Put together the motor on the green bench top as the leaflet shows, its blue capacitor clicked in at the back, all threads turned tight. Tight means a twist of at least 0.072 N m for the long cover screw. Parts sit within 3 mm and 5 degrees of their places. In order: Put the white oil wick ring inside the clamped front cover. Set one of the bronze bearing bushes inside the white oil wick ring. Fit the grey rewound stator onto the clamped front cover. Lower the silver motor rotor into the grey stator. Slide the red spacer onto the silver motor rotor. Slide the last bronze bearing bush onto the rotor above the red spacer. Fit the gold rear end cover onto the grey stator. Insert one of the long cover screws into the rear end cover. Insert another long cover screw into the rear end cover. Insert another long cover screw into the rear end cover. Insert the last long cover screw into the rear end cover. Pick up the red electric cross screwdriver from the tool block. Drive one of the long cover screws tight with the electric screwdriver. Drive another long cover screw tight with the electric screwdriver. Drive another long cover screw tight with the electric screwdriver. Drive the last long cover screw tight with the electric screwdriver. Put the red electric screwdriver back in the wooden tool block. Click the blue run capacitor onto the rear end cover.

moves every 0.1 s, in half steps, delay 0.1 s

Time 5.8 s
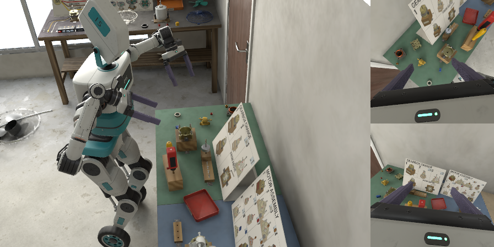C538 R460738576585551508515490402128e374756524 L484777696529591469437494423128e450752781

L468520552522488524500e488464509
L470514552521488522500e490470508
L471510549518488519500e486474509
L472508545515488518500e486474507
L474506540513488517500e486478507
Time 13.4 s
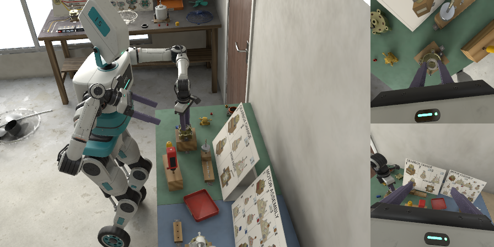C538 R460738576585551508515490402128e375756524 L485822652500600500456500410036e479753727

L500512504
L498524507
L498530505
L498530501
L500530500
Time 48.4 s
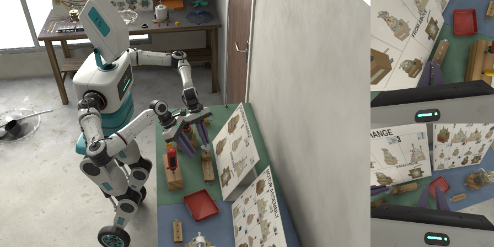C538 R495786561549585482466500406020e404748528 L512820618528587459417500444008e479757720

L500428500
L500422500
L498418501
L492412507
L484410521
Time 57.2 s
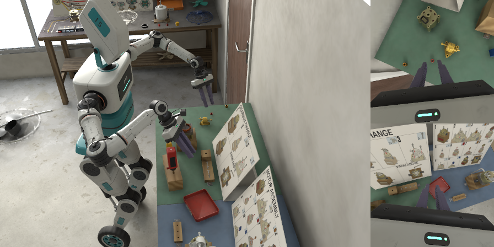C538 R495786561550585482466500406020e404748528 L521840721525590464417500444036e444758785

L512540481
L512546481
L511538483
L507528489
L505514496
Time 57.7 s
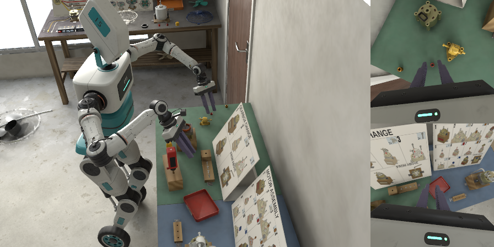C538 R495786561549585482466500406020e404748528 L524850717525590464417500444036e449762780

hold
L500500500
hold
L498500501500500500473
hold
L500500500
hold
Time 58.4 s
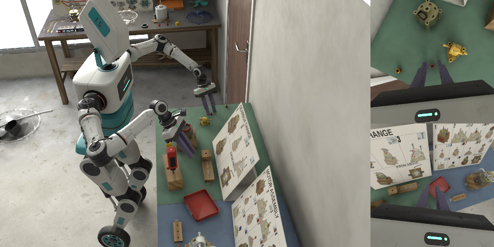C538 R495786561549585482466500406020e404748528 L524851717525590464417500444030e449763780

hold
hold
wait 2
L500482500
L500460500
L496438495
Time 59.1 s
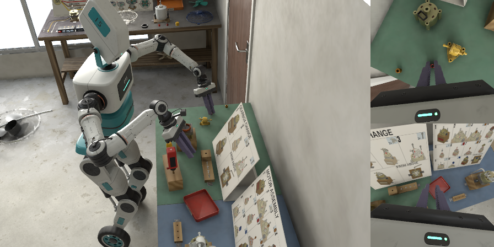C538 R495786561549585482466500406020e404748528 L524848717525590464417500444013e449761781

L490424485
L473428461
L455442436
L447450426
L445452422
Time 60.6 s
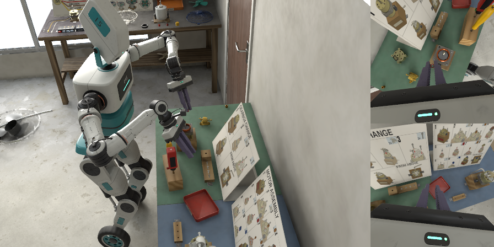C538 R495786561549585482466500406020e405748528 L487803663525590464418501443013e468746761

L473510461
L490524485
L497520499
hold
hold
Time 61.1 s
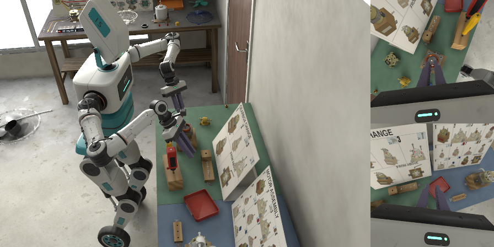C538 R495786561549585482466500406020e405748528 L482806657525590464417500444013e471748756

hold
hold
L507502489
L514504480
L519506476
L519510478497500499500
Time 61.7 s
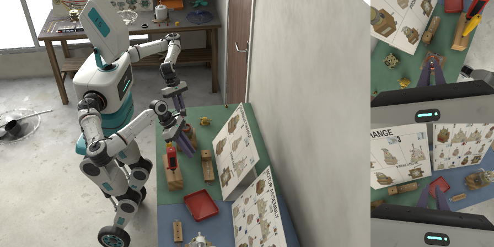C538 R495786561549585482466500406020e404748528 L484807654525590464417500444013e472748752

L512512487
L502510495
L500510500
L500510500
hold
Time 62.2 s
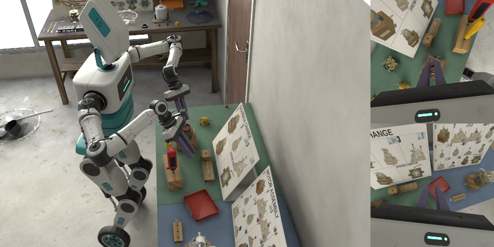C538 R495786561549585482466500406020e405748528 L486810651525590463417500444013e473750751

hold
hold
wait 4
L500512500
L500524500
L500530500
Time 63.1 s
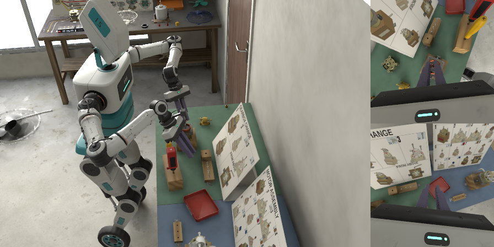C538 R495786561549585482466500406020e404748528 L486813651525590463417500444013e473752751

L500534500
L500532500
L500528500
L500522500
L500516500
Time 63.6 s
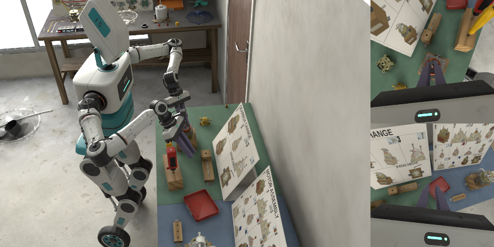C538 R495786561549585482466500406020e404748528 L486820651525590463417500444013e473756751

L500508500
hold
hold
L500500500500500500510
L500500500500500500504
hold
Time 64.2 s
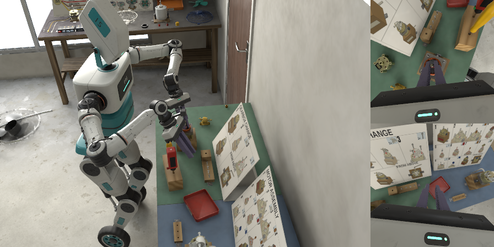C538 R495786561549585482466500406020e404748528 L486822651525590463417500444022e473757751

hold
hold
hold
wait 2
L500482500
L500462500
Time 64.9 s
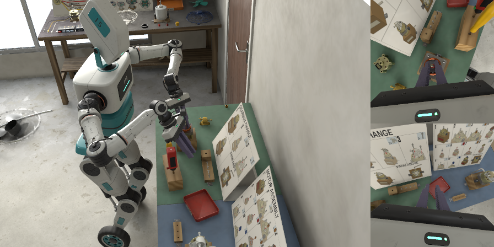C538 R495786561549585482466500406020e404748528 L486820651525590463417500444017e473756751

L500444500e502464499
L500432500
L501424504500496500500
L507428512500490500519
L526464541500484500500
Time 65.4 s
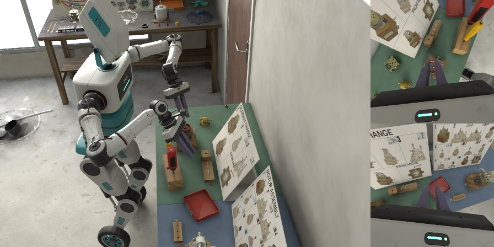C538 R495786561549585482466500406020e404748528 L487802652527589464420500441017e473746752

L546506572500480500500
L556528586499478498500
L556534586499478498500e459516567
L556536586499480498500e457512561
L556536586499480498500e454516555
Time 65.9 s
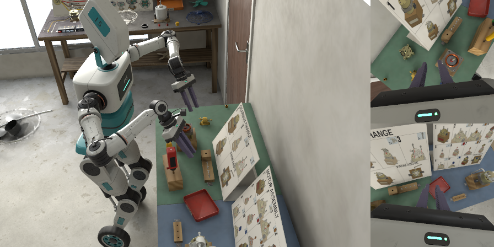C538 R495786561550585482466500406020e404748528 L502808677535589470434500425036e462750769

L556536588499480498500e456516548
L556536588499480498500e460510541
L554536587499480498500
L554534587499478498500
L556534588499478498500
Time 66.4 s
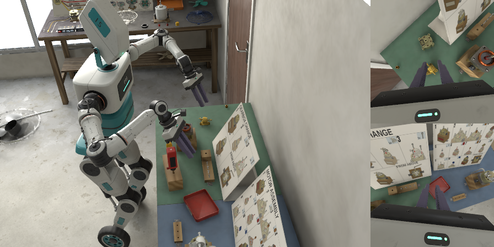C538 R495786561549585482466500406020e404748528 L516817699541588475448500414036e451753780

L556534588499480498500
L554534587499480498500
L554534587499480498500
L556534586501480497500e491504505
L555534584501480497500e493502505
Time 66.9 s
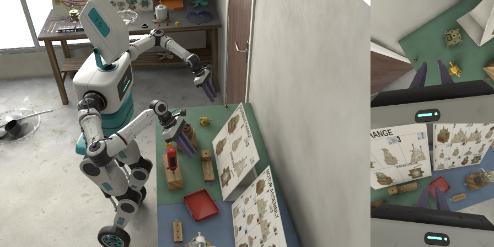C538 R495786561550585482466500406020e404748528 L531827723546587483466500406036e445755784

L553540572499480496500e505506496
L549548557499480498500
L537542531501484497500
L522532509501490497500
L511516500
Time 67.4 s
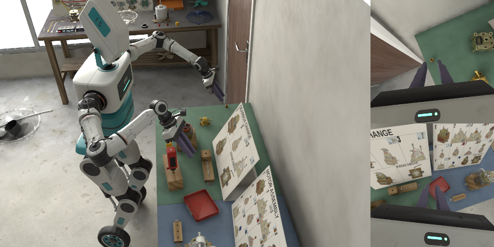C538 R495786561549585482466500406020e404748528 L543839736549587490481500402036e449758781

hold
hold
L499500498
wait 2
L507514497
L515530494
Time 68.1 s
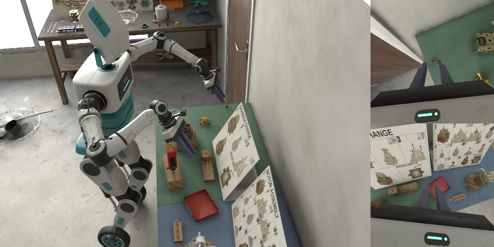C538 R495786561550585482466500406020e404748528 L544840735550586490481500402036e450759780

L521540494
L524542495
L519536495
L514526497
L508514499
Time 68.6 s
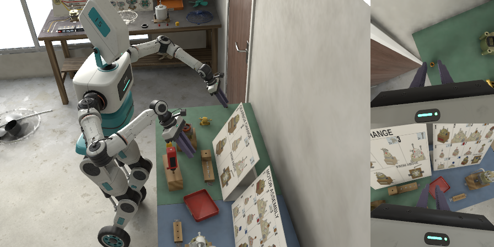C538 R495786561549585482466500406020e404748528 L549849734549587490481500402036e455764775

hold
hold
hold
L500498500500500500474
hold
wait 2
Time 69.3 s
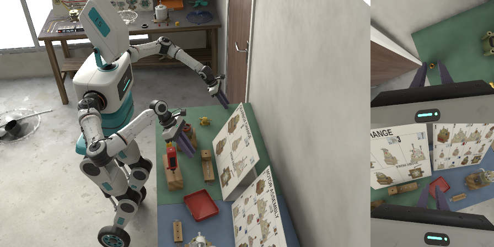C538 R495786561549585482466500406020e404748528 L549850734549586490481500402026e455764775

hold
hold
hold
L500500500500500500495
L500500500500500500504
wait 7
L500482500
L496464495
L478454474
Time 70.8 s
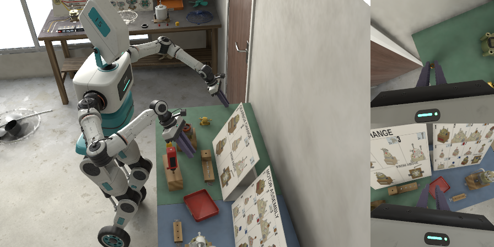C538 R495786561549585482466500406020e404748528 L548845733549586490481500402015e454763776

L458452450
L444454436
L437456428
L436458426e504486499
L436458426e512482491
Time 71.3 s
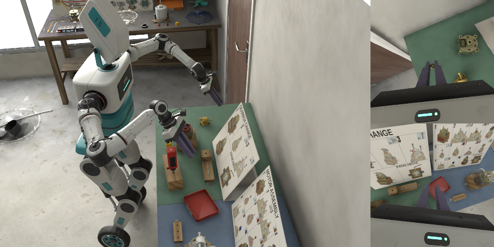C538 R495786561549585482466500406020e404748528 L534834716550586491481500402015e452759778

L436458426
L434460426
L435460424
L435458424
L436458426
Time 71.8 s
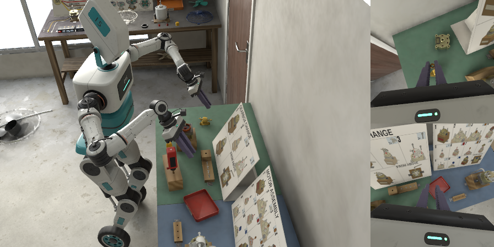C538 R495786561549585482466500406020e404748528 L514821693550586490481500402015e458757773

L436458426e541488450
L436458426e545482443
L436458426501500502500
L436458426
L436458426
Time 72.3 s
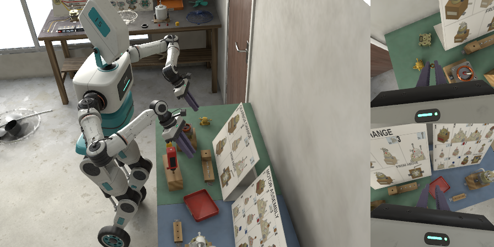C538 R495786561549585482466500406020e404748528 L496809673549586491481500402015e471753756

L436458426
L436460426
L440474431e525476405
Re497496499 L447490439e515470415
L467512463e506476449
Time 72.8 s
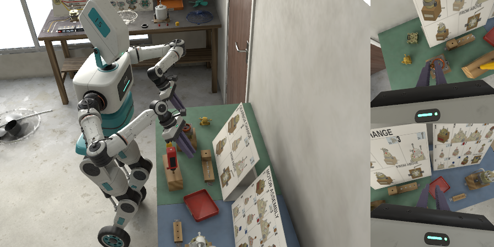C538 R495786561549585482466500406020e404748528 L481802655549586491481501402015e479746730

L488526485e502492482
L499520496
hold
hold
hold
hold
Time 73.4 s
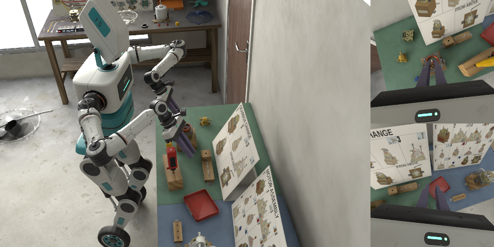C538 R495786561549585482466500406020e404748528 L480805653549587491481500402015e479746728

L512504498
L524506495
L530508495
L530510495
L518512497
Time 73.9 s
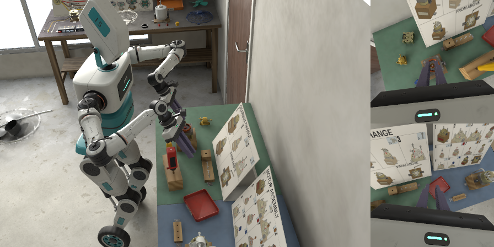C538 R495786561549585482466500406020e404748528 L486807652549587491481500402015e479747729

L506512500
L500512500
L498510501
hold
L500502500
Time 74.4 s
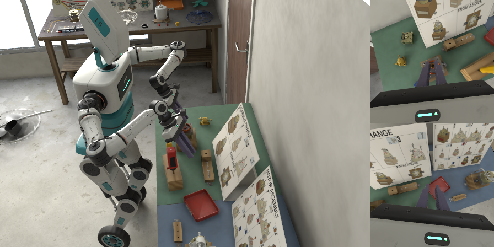C538 R495786561549585482466500406020e404748528 L486810652549587491481500402015e479748729

hold
hold
L500510500
L500520500
L499524498
L499526498
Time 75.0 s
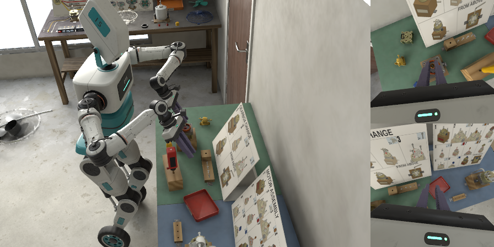C538 R495786561549585482466500406020e404748528 L487813652549587491481500402015e479751729

L500524500
L501520502
L500516500
L500514500
hold
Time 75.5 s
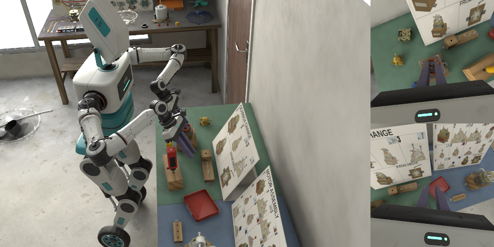C538 R495786561549585482466500406020e404748528 L486818652549587491481500402015e479754729

hold
L500502500500500500510
L500502500500500500505
hold
hold
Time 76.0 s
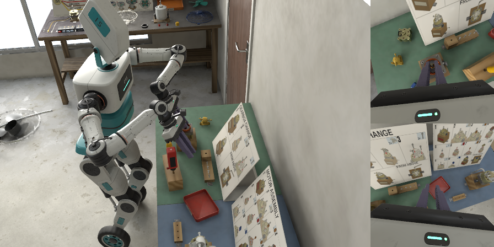C538 R495786561549585482466500406020e404748528 L486819652549586491481500402022e479754729

hold
hold
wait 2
L500484500
L500464500
L500446500
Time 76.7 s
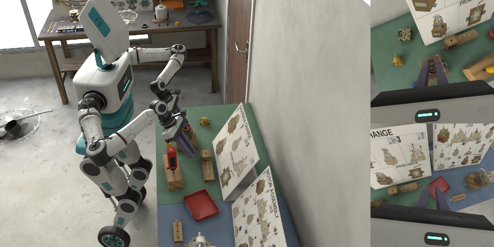C538 R495786561549585482466500406020e404748528 L486814652549586490481500402020e479752729

L501436502e500460504
L511436507e497460510
L524446512500500500540e495468521
L548486527500500500540
L572528537500500500540
